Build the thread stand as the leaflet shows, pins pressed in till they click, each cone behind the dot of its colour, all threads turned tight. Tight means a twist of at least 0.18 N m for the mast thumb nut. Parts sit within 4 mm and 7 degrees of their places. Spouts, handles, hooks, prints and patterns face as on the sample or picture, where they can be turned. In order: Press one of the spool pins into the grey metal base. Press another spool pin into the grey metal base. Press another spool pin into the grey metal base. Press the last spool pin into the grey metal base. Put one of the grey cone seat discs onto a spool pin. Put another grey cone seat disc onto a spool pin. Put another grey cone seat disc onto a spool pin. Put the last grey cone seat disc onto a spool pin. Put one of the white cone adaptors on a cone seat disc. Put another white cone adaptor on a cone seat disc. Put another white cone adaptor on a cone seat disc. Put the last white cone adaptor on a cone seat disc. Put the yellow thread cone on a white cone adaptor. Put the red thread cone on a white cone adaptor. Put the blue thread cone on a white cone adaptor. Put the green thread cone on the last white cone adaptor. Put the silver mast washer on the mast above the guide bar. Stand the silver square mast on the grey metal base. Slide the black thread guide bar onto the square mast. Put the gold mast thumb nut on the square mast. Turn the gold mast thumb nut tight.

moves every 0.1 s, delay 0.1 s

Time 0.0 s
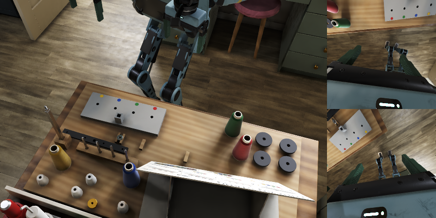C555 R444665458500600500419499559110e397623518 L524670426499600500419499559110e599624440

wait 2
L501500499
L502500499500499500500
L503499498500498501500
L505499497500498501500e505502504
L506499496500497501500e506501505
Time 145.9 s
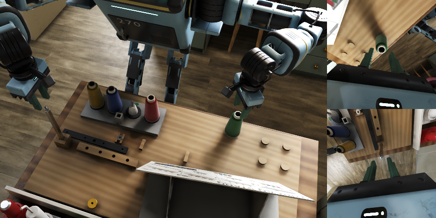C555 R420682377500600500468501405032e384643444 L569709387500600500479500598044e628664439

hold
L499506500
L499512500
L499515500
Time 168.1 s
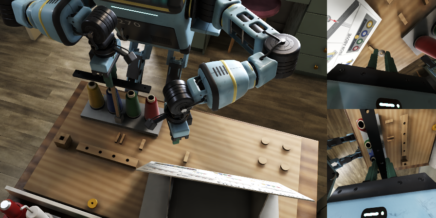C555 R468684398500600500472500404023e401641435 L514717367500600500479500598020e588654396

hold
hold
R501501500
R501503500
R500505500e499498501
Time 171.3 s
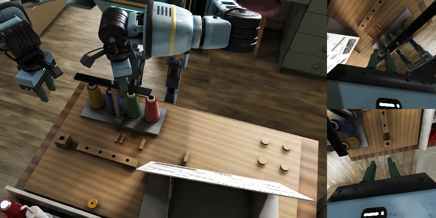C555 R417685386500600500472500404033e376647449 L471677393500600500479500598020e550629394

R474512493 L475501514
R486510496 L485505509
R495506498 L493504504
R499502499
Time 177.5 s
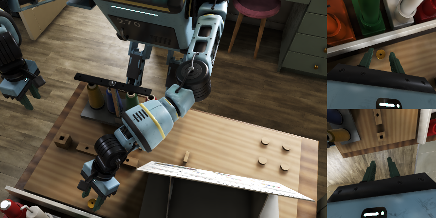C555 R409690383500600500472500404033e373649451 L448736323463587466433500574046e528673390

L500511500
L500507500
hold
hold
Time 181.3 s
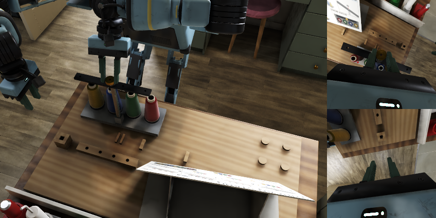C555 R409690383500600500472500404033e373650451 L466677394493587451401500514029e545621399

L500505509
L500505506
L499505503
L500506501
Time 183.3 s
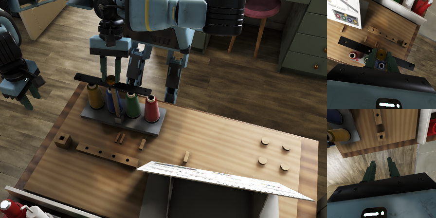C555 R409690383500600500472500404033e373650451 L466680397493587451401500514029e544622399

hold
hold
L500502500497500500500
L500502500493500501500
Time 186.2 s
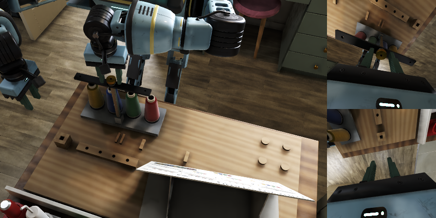C555 R409690383500600500472500404033e373650451 L466682399500600500401500514043e544632393

L500501501500500500460
L500500500500500500460
L500500500
L500500500500504500500
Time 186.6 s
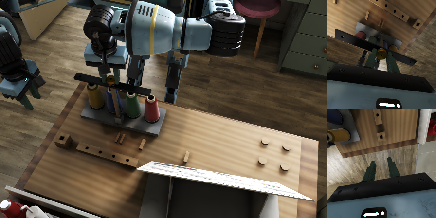C555 R409690383500600500472500404033e373650451 L466682399500600500401500514029e544632393

L501500500500522500500
L500500500499542500500
L500500500499552500500e498510496
L500501500499554500500
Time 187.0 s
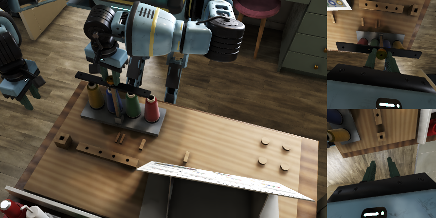C555 R409689383500600500472500404033e373649451 L466682399500600500422500563029e544636392

L500501500499554500500
L500501500499553500500e498509497
L500501500499554500500
L500501500499553500500
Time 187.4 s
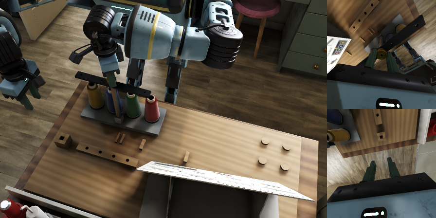C555 R409689383500600500472500404033e373649451 L466682399500600500493500600029e543641390

L500502500499553500500e498508498
L500502499499554501500
L500502499499553501500
L500502499499553500500e499508498
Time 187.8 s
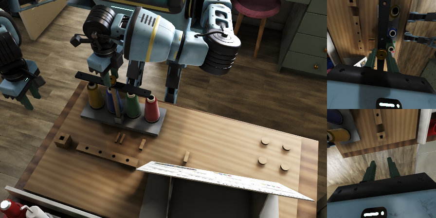C555 R409690384500600500472500404033e373650451 L466682399500600501567499574029e542645389

L499502500499554500500
L499502500499554501500e502499500
L500502500499554501500e502495501
L500502499499554501500
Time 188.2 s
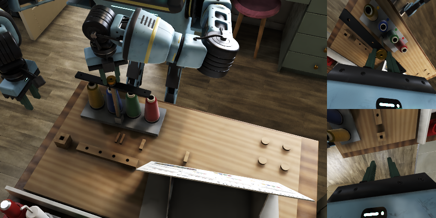C555 R409689383500600500472500404033e373649451 L466682399501600500600499502029e542645389

L499502499500554501500e499505499
L499502500500553501500e503495501
L499502500499554501500
L500502500500554501500e499505499
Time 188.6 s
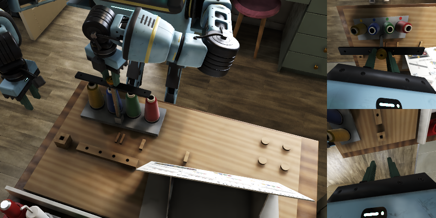C555 R409689384500600500472500404033e373649451 L466682399501600500570499428029e542645389

L500502500500553501500
L500502500500550501513
L499502500500531500500
hold
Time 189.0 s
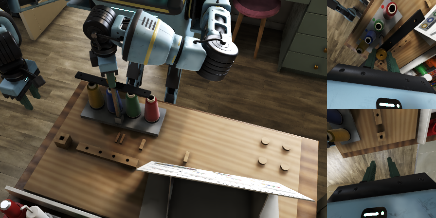C555 R409689383500600500472500404033e373650451 L466682399501600500510500401042e541649388

hold
L500499501500496501500
L501499500500478500500e503490502
L500500500501457500500e506477505
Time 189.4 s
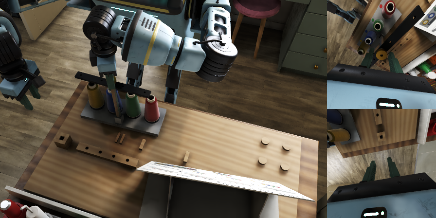C555 R409690383500600500472500404033e373650450 L466682399500600500523500403042e541647389

L500500500501448500500
L500499500500447500500e503488503
L500500500500447500500
L500499500501447500500e503489503
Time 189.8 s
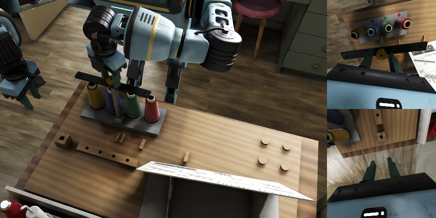C555 R409690383500600500472500404033e373649451 L466682399500600500591500458042e543641390

L500500500501447500500
L500500500500447500500e502488504
L500501500501446500500
L500499500501446500500e502487505
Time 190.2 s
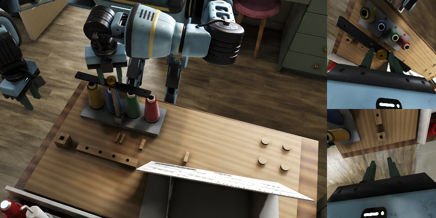C555 R409690384500600500472500404033e373649451 L466682399500600500596500528042e544636392

L500500500501448499500
L500499500501448499500
L500500500501448500500
L500500500500447500500
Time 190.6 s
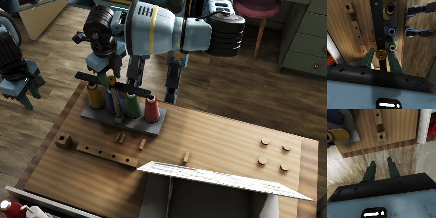C555 R409690384500600500472500404033e373649451 L466682399500600500547500588042e545632394

L500500500500447500500
L500500500501447500500e500488506
L500500500501446500500
L500499500501446499500e499486507
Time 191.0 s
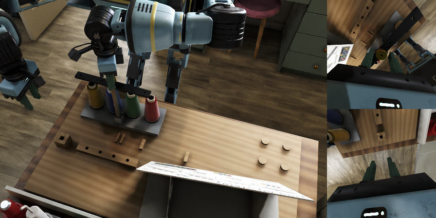C555 R409690384500600500472500404033e373650451 L466682399500600500469500595042e545627396

L500499500501446500500
L500500500501446500500e500485509
L500501500501446500500
L499499500501447500500e498485510
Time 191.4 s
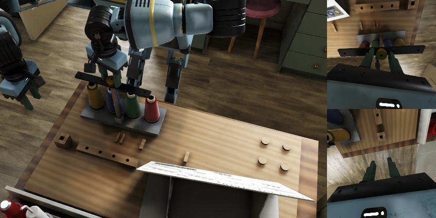C555 R409690383500600500472500404033e373650451 L466682399500600500409500542042e545620400

L499499500501447500500
L500499500501447499500e497484512
L501500500501447499500
L500500500501447500500e496483514
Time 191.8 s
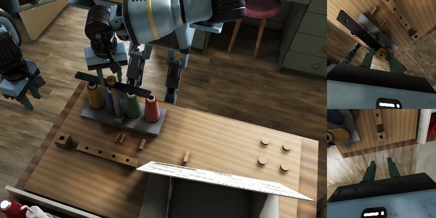C555 R409690383500600500472500404033e373650451 L466682399500600500407500463042e543614405

L500500500501447500500
L500499500500449500500e497489510
L500500501500467500500
L500500500500487500500
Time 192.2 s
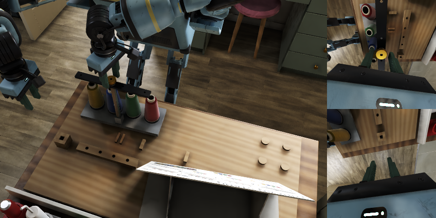C555 R409690384500600500472500404033e373650451 L466682399500600500452500412042e542609409

hold
hold
L500500500500501500460
hold
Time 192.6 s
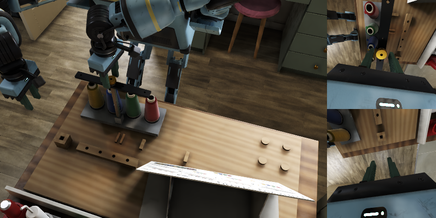C555 R409690383500600500472500404033e373650451 L466682399500600500453500411041e542609409

hold
hold
L500500500500501500500
L500501501500518500500e505517484
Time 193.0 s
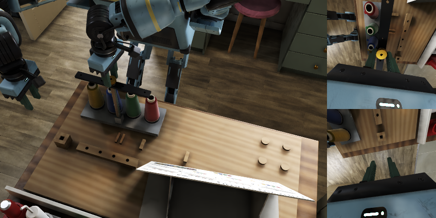C555 R409690383500600500472500404033e373650451 L466682399500600500453500412029e542609409

L500501501500539500500e509538468
L501501499500549500500
L501501498500551500500
L500501500499552500500
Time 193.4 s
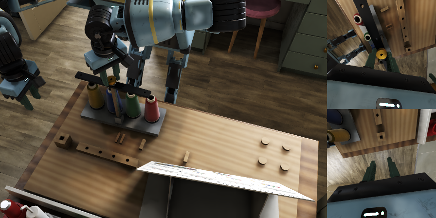C555 R409690383500600500472500404033e373649451 L466682399500600501408500460029e545622399

L499501500498552500500
L500501499499551500500
L500501499499552501500e501512494
L500501500499552501500
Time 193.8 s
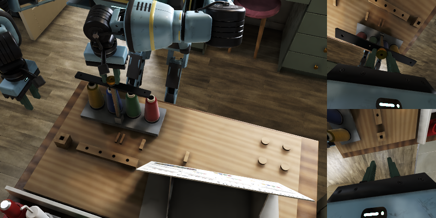C555 R409690383500600500472500404033e373649451 L466682399501600500407501536029e545628395

L499502500499552500500
L499502500499552500500e499511495
L500502499499552501500e500507497
L500502500499552501500e501507497
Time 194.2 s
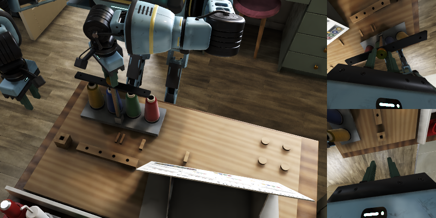C555 R409690384500600500472500404033e373650451 L466682399500600499461501592029e544633393

L500502500499551500500
L499502500499551500500e498510496
L499502499499551500500
L499502500499552500500e500508497
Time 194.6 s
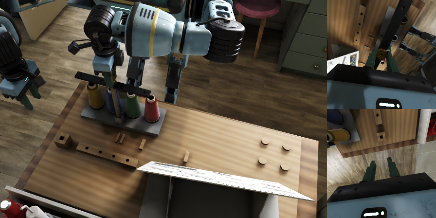C555 R409689384500600500472500404033e373649451 L466682399500600500537500593029e544637391

L500502500499552500500
L500502500499552501500
L499502499499552501500e499510497
L499502499499552501500
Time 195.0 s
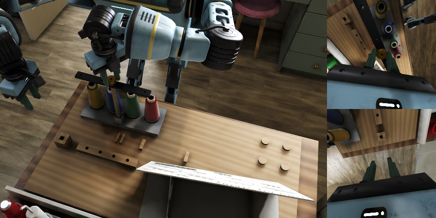C555 R409690384500600500472500404033e373649451 L466682399500600500592500540029e543641390

L499502500498551501500
L499502500499551501500e498508498
L499502500499552501500
L499502500499551501500e500504499
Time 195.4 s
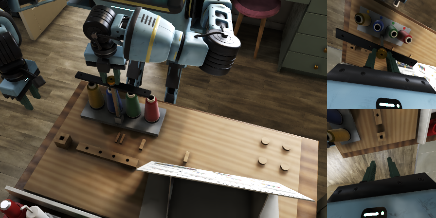C555 R409690384500600500472500404033e373650451 L466682399500600500593500463029e542645389

L499502501500551501500e502496501
L500502501500552500500
L500502500500550500512e501507498
L500502500500534500500
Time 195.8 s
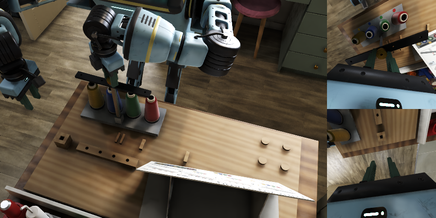C555 R409689384500600500472500404033e373649451 L466682399500600500541500409030e542645389

L500502500500514500500
hold
L500499501500498500500
L500499501500481500500
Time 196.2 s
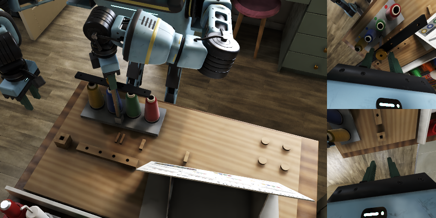C555 R409690383500600500472500404033e373649451 L466682399500600500530500405041e542646389

L500500500500460500500e502492502
L500500499501449500500
L500500500501446501500e503489503
L500499500500446500500
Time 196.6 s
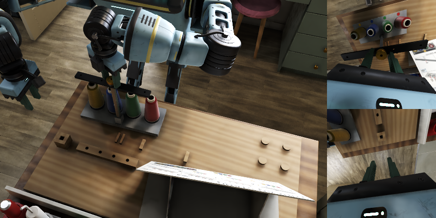C555 R409690383500600500472500404033e373649451 L466683399500600500584500446041e543642390

L500499500500446500500
L499500500501447500500e502490503
L500501500501447500500
L500500500500446500500
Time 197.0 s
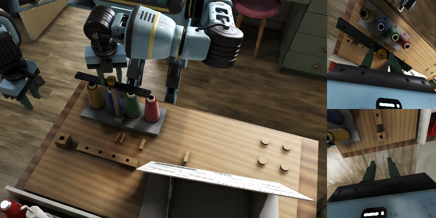C555 R409689383500600500472500404033e373649451 L466682399500600499597500525041e544638391

L500500500501446500500e503488504
L500499500501447500500
L500499500500447500500
L500501501501447500500e501489505
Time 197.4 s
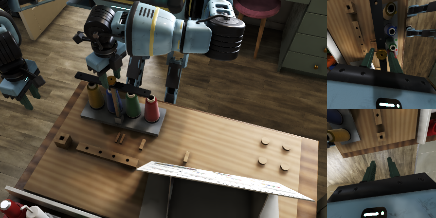C555 R409690383500600500472500404033e373649451 L466682399500600499548501588041e544633393

L500500500501446500500
L500499500501447500500e500487506
L500499500501447500500
L500500500501446500500e500486507
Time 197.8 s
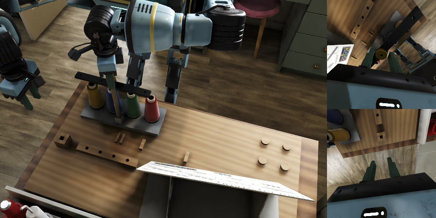C555 R409689383500600500472500404033e373649451 L466682399500600499469501595041e545628395

L500501500501446500500
L499499500500447500500
L500499500501446500500e499485509
L500500500501447500500
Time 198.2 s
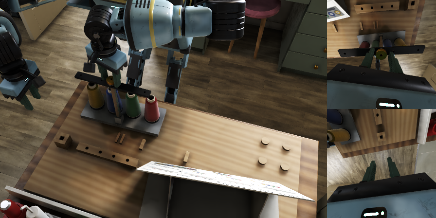C555 R409690383500600500472500404033e373649451 L466682399500600500409500542041e545622399

L500500500501447500500e498485510
L500500500501446500500
L500499500501446500500e497484512
L500500501501447500500
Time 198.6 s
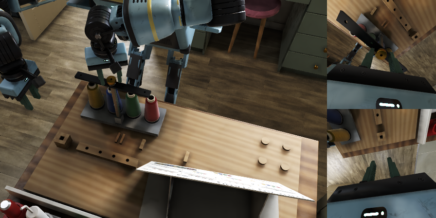C555 R409690383500600500472500404033e373650451 L466682399500600500407500462041e544615404

L499500501501447500500
L499500500501446500500e495483515
L500499499500448500500
L500499500500465500500
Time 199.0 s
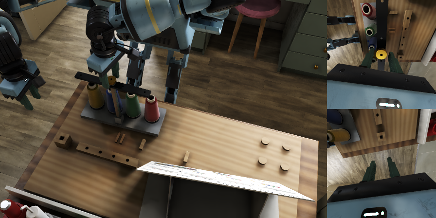C555 R409689383500600500472500404033e373649451 L466682399500600500463500407041e542608410

L500500500500486500500
hold
hold
L500500501500501500460
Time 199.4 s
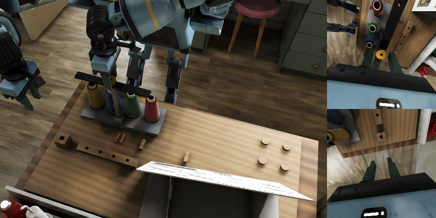C555 R409690383500600500472500404033e373649451 L466682399500600500475499403041e541607411

hold
hold
hold
L500500500500501500500
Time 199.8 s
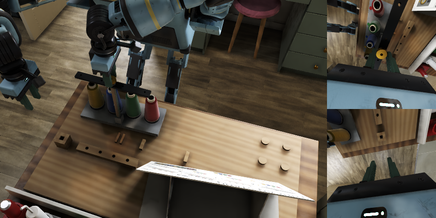C555 R409690383500600500472500404033e373649451 L466682399500600500474500403029e541607411

L500501500500518500500e506516484
L501501500500540500500e511537467
L501501499500551500500
L501501498499553500500
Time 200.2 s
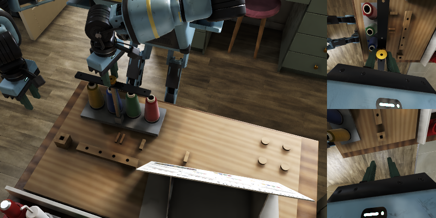C555 R409690383500600500472500404033e373649451 L466682399500600500431500427029e544618401

L500501499498553500500
L500501500498554500500
L500501499499554500500
L500501499499554501500e501513493
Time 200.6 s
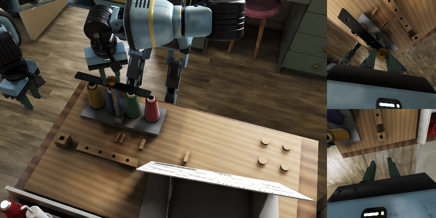C555 R409690384500600500472500404033e373649451 L466682399501600500400501500029e544626396

L500502499499554501500
L499502500499554501500
L499502500499553500500e500513494
L500502499499553500500
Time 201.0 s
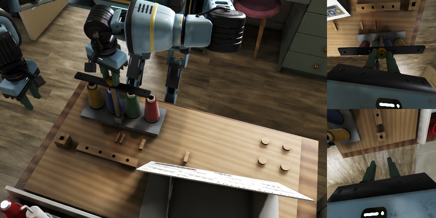C555 R409690384500600500472500404033e373649451 L466682399500600499431501573029e544631394

L500502499499553500500e501507497
L500502499499552500500e500505498
L500502500499551500500
L499502500499553500500e499510496
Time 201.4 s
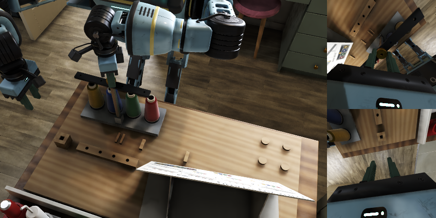C555 R409690384500600500472500404033e373650451 L466682399500600500503500600029e544635392

L499502499499554500500
L499502499499554500500
L500502499498554501500e499509497
L500502500498554501500
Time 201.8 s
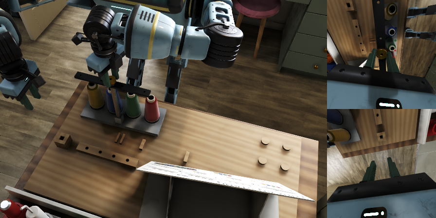C555 R409690384500600500472500404033e373649451 L466682399500600500575500566029e543639391

L499502500499554501500
L499502500499553501500e500510497
L499502500499554501500
L499502500499554501500e498508498
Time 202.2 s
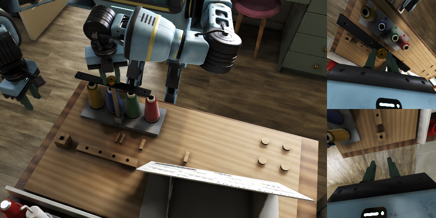C555 R409689383500600500472500404033e373649451 L466682399500600500600500491029e543644389

L499502500500554501500
L500502500500554501500
L500502500499554501500e499509498
L499502500499553501513
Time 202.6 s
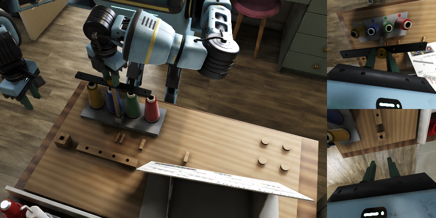C555 R409690383500600500472500404033e373649451 L466682399500600500561500421029e542647389

L500502500500537500500
L500501500500515500500
hold
hold
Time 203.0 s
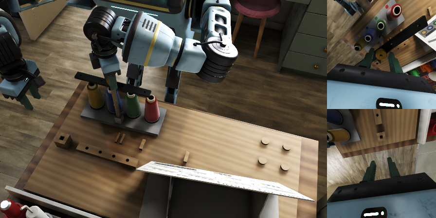C555 R409690383500600500472500404033e373649451 L466683399500600500532500405042e541649388

L500500501500484500500e504485503
L500500501501462500500e505477505
L500499500501450500500
L500500499501447500500
